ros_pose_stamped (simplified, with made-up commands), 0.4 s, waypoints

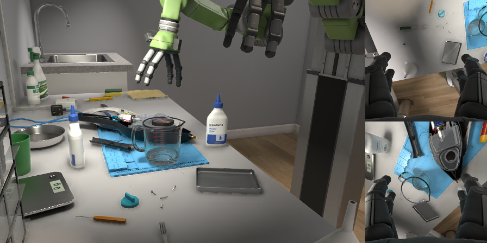R 614 -27 232, 18 0 -98, -85 -51 -15, 126, tips 18 -74 147, 18 74 147, -18 74 147, -18 -74 147. L 584 397 370, 19 -4 -98, -29 -96 -2, 126, tips 18 74 147, 18 -74 147, -18 -74 147, -18 74 147. Camera 893 879 403, -35 -89 -30, -93 36 2
right_pose: {position: {x: 0.6140, y: -0.0269, z: 0.2324}, orientation: {x: -0.864, y: 0.495, z: -0.080, w: 0.044}}
right_gripper: {position: 0.1261}
right_thumb: {thumb_x: 0.0184, thumb_y: -0.0739, thumb_z: 0.1467}
right_index: {index_x: 0.0184, index_y: 0.0737, index_z: 0.1467}
right_middle: {middle_x: -0.0184, middle_y: 0.0737, middle_z: 0.1467}
right_ring: {ring_x: -0.0184, ring_y: -0.0737, ring_z: 0.1467}
left_pose: {position: {x: 0.5836, y: 0.3974, z: 0.3703}, orientation: {x: 0.984, y: -0.145, z: 0.098, w: 0.004}}
left_gripper: {position: 0.1261}
left_thumb: {thumb_x: 0.0184, thumb_y: 0.0740, thumb_z: 0.1466}
left_index: {index_x: 0.0184, index_y: -0.0741, index_z: 0.1465}
left_middle: {middle_x: -0.0184, middle_y: -0.0741, middle_z: 0.1465}
left_ring: {ring_x: -0.0184, ring_y: 0.0741, ring_z: 0.1465}

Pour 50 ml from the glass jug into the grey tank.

right_pose: {position: {x: 0.6127, y: 0.0199, z: 0.2047}, orientation: {x: -0.963, y: 0.242, z: -0.115, w: 0.030}}
left_pose: {position: {x: 0.5805, y: 0.4175, z: 0.3704}, orientation: {x: 0.982, y: -0.168, z: 0.088, w: 0.015}}
